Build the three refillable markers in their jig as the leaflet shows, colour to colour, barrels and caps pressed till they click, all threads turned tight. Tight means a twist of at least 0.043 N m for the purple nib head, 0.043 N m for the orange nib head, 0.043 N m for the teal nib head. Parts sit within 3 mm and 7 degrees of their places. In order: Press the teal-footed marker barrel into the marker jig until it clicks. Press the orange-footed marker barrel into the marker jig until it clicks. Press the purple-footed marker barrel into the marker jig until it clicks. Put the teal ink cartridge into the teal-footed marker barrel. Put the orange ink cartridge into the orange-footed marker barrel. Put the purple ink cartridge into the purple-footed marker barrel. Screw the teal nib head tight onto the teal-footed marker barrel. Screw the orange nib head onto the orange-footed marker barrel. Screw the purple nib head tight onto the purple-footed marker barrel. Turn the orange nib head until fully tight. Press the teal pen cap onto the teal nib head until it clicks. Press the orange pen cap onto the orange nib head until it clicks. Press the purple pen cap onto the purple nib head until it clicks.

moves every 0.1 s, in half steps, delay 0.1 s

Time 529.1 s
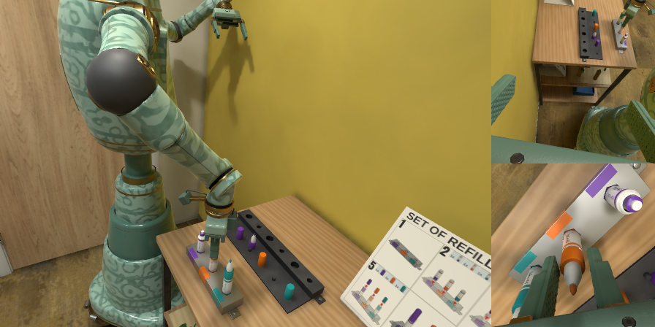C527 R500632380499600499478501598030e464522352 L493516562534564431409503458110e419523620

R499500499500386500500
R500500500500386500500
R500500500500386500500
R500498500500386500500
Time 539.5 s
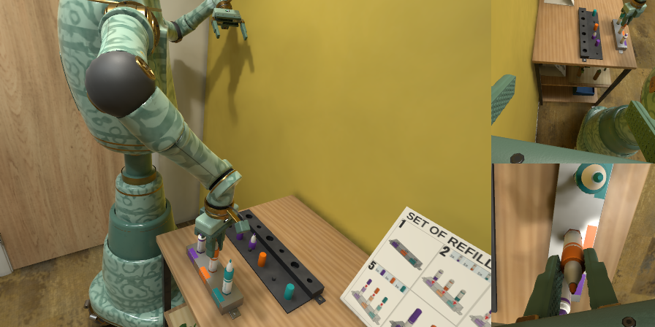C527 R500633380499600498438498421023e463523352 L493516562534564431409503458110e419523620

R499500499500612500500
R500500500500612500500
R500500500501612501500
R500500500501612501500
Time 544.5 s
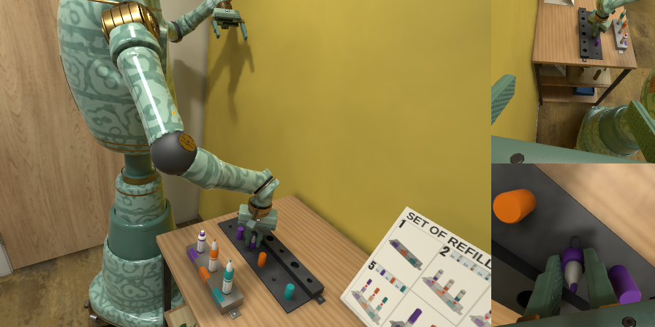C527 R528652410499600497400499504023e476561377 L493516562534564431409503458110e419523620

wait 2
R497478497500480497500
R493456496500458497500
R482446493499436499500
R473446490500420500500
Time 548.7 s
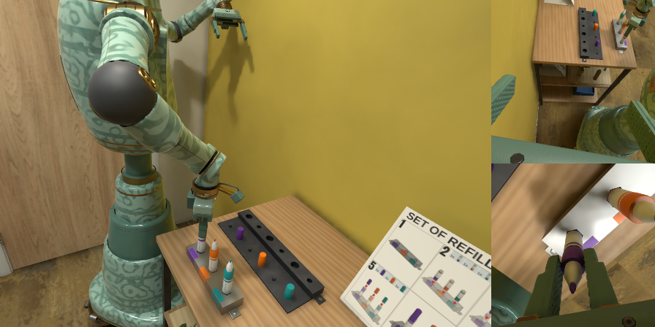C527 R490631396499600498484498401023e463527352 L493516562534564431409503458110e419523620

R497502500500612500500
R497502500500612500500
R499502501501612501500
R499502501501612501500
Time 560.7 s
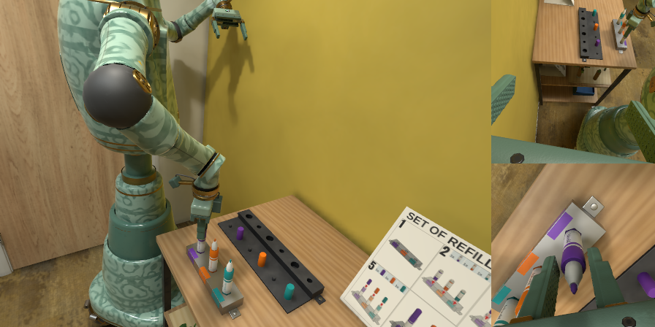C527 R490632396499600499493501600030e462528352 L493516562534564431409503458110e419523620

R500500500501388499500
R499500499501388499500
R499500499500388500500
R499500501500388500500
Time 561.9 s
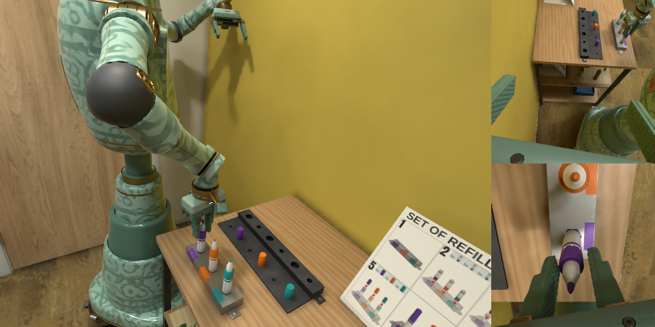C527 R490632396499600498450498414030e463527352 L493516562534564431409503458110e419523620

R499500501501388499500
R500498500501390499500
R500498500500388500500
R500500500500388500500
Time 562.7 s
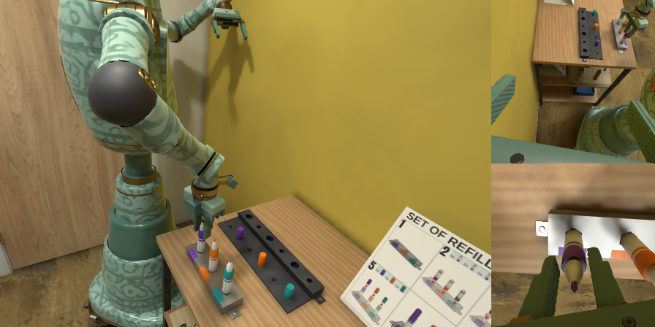C527 R490632396500600499586500449030e463527352 L493516562534564431409503458110e419523620

hold
hold
R500498500500502500490
hold
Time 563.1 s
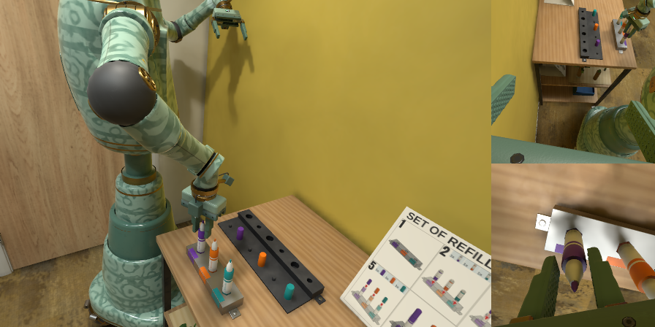C527 R490632396499600498589500454025e463527352 L493516562534564431409503458110e419523620

R500498500500500500500
hold
R500498500500524500500
R500498500500568500500
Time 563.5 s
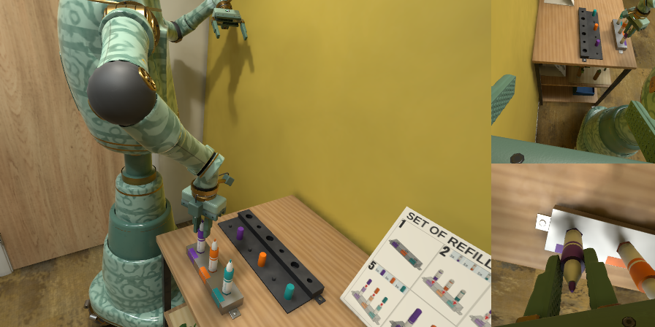C527 R490632396499600498588500452023e463527352 L493516562534564431409503458110e419523620

R500500500500600500500
R500500500500610500500
R500500500499610501500
R500500500499612501500
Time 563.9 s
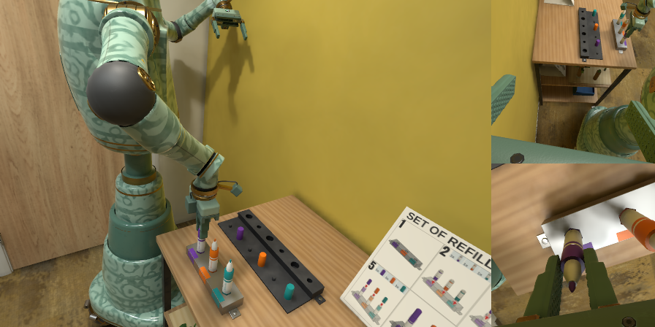C527 R490632396499600498527499404023e463527352 L493516562534564431409503458110e419523620

R500500500500612500500
R499500499500612500500
R499500499499612501500
R499500499499612501500
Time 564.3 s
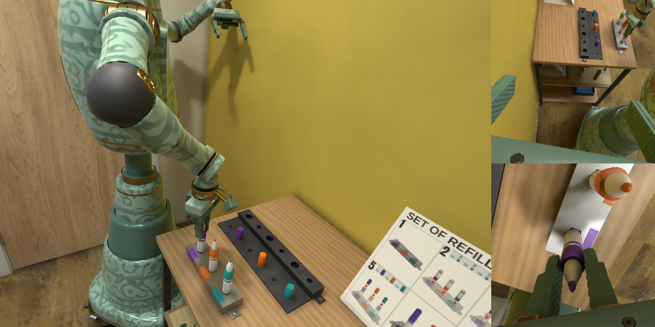C527 R490632396499600499457498410023e463527352 L493516562534564431409503458110e419523620

R499500499499612501500
R499500499499612501500
R499500499499612501500
R499500499500610500500
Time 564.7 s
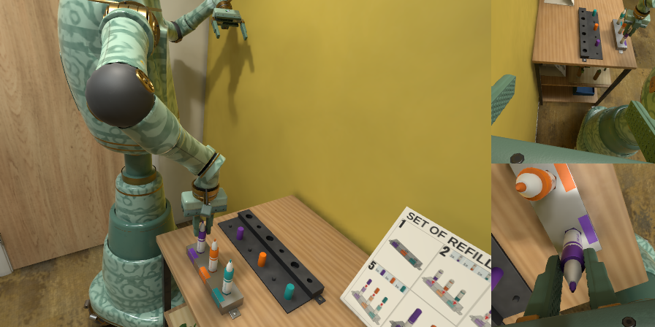C527 R490632396499600499402498479023e462528352 L493516562534564431409503458110e419523620

R499500499500612500500
R499500499499612501500
R497500500499612501500
R499500501499612501500
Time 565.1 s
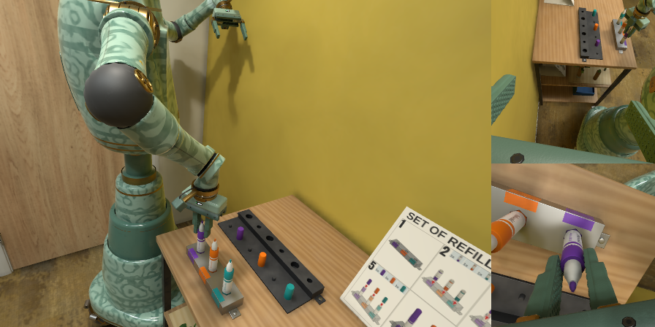C527 R490632396499600499418500557023e462528352 L493516562534564431409503458110e419523620

R499500501500612500500
R500500500500612500500
R499500499501612501500
R500500500501610501500
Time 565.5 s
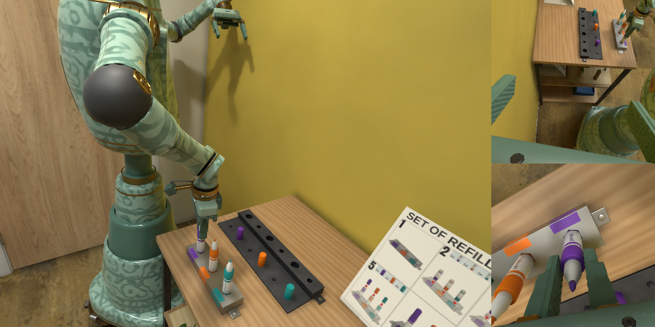C527 R490632396499600499485501599023e461528352 L493516562534564431409503458110e419523620

R500500500500610500500
R499500501499612501500
R499500501499612501500
R500500500500612500500
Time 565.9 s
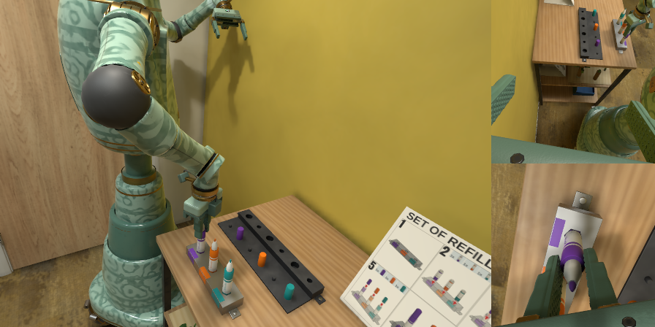C527 R490632396499600499553502585023e461528352 L493516562534564431409503458110e419523620

R499500499500612500500
R500500500500612500500
R500500500500586500500
R500498500500544500500
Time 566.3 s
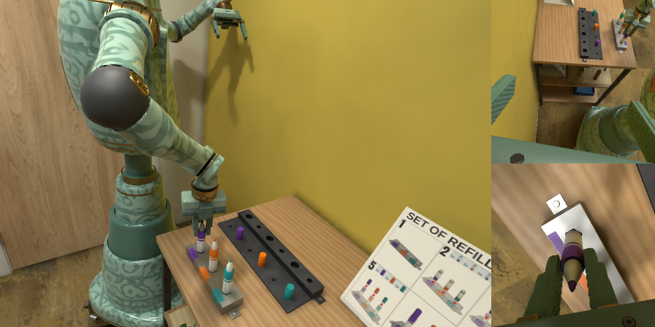C527 R490632396499600499599501517023e461529352 L493516562534564431409503458110e419523620

hold
hold
R500498500500500500507
hold
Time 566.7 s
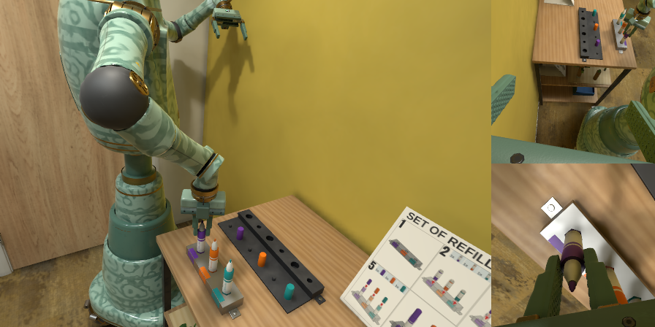C527 R490632396499600499599501511030e461529352 L493516562534564431409503458110e419523620

R500500500500492500500
R500500500500454500500
R499500499500414500500
R499500499500392500500
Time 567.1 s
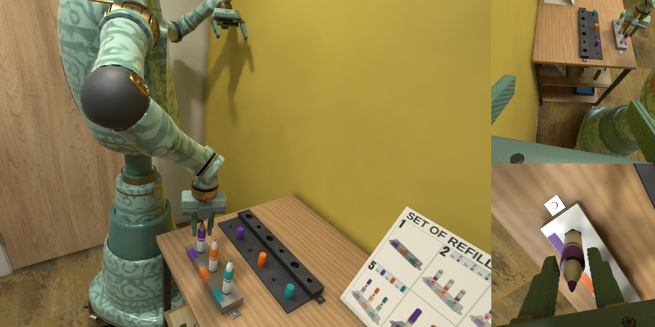C527 R490632396499600499591501541030e461528352 L493516562534564431409503458110e419523620

R500500500500388500500
R499498501500388500500
R499498501500390500500
R500500500500390500500
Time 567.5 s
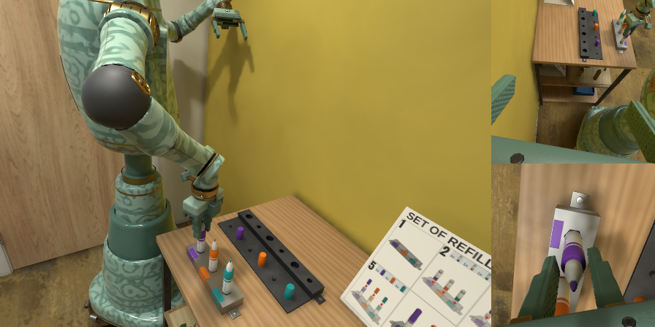C527 R490632396499600499542501591030e461528352 L493516562534564431409503458110e419523620

R500500500500388500500
R500500500501388499500
R499500499501388499500
R499500499500388500500
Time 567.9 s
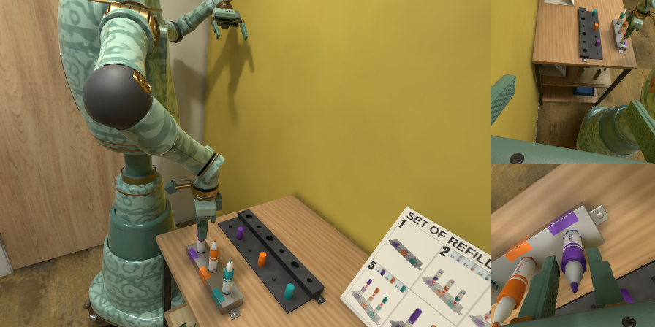C527 R490632396499600499463500593030e462528352 L493516562534564431409503458110e419523620

R500498500500388500500
R500500500500388500500
R500500500500388500500
R500500500500388500500
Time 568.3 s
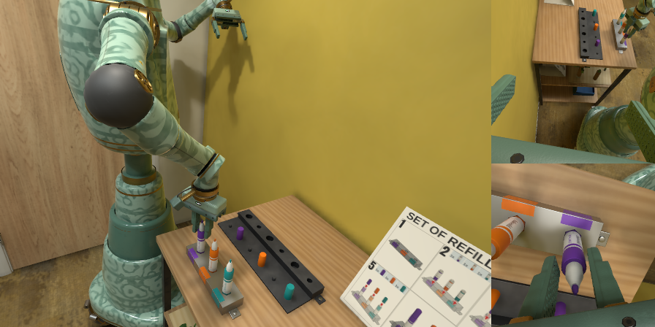C527 R490632396498600499404499527030e462528352 L493516562534564431409503458110e419523620

R500498500500388500500
R500498500501388499500
R500500500501388499500
R499500499500388500500
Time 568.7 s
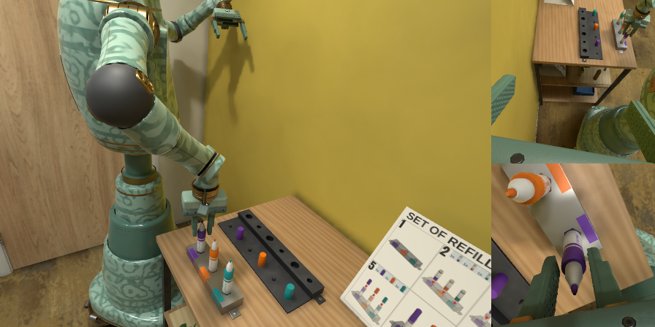C527 R490632396499600498414498449030e462528352 L493516562534564431409503458110e419523620

R500500500500388500500
R500498500501388499500
R499500501501388499500
R499500501500390500500
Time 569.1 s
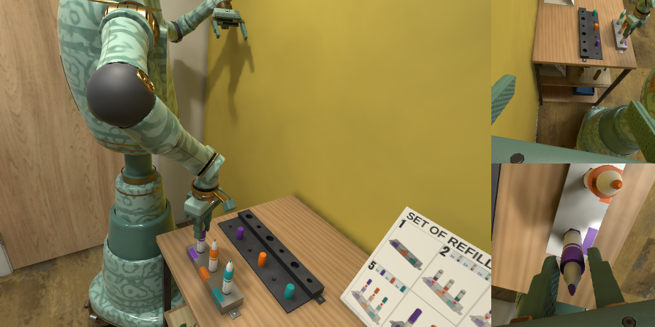C527 R490632396499600498469498405030e463527352 L493516562534564431409503458110e419523620

R500500500500388500500
R500498500500388500500
R500498500501388499500
R500500500501388499500
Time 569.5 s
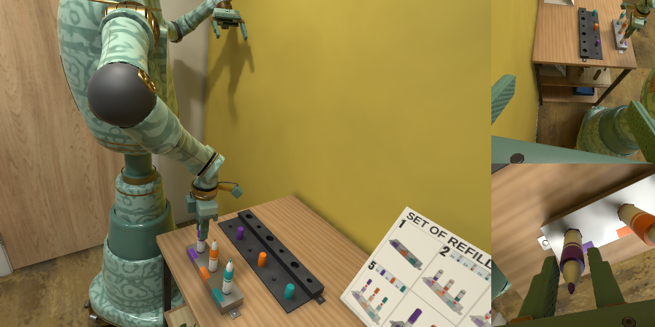C527 R490632396499600498547499412030e463527352 L493516562534564431409503458110e419523620

R500500500500396500500
R500500500500434500500
hold
R499500499500496500500
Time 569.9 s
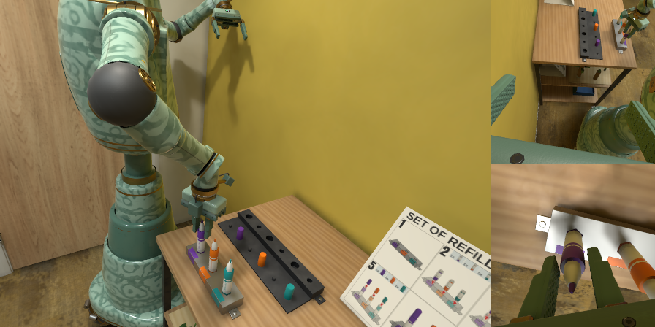C527 R490632396499600498589500454030e463527352 L493516562534564431409503458110e419523620

R499500499500500500497
hold
R500498500
R500498500500500500497
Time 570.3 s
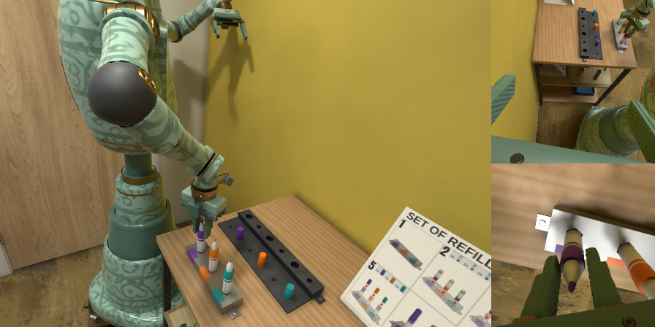C527 R490632396499600498589500454027e463527352 L493516562534564431409503458110e419523620

hold
R500500500500500500497
hold
hold
